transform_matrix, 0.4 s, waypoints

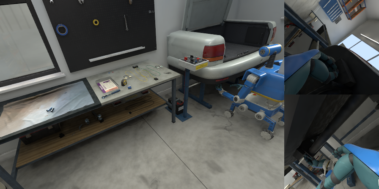R 346 46 98, 12 99 0, 99 -12 0, 96, tips 15 -12 123, 21 106 124, 4 106 125. L 452 245 190, 1 1 100, -20 -98 1, 6, tips 16 -36 123, 24 -57 125, 6 -56 124. Base. Camera -695 2000 1262, 77 -37 -52, -48 -87 -10
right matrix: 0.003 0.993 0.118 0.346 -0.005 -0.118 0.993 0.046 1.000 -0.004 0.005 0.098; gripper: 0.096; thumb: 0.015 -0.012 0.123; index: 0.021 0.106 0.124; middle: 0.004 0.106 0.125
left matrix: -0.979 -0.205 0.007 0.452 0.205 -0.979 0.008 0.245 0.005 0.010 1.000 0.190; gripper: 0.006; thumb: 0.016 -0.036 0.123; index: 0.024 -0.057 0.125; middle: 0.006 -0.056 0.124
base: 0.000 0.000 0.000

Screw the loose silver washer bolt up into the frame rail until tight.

right matrix: 0.003 0.993 0.118 0.346 -0.004 -0.118 0.993 0.046 1.000 -0.003 0.003 0.098; index: 0.021 0.106 0.125
left matrix: -0.982 -0.188 0.000 0.452 0.188 -0.982 0.010 0.246 -0.002 0.010 1.000 0.190; gripper: 0.010; thumb: 0.016 -0.034 0.123; index: 0.024 -0.061 0.125; middle: 0.007 -0.058 0.124
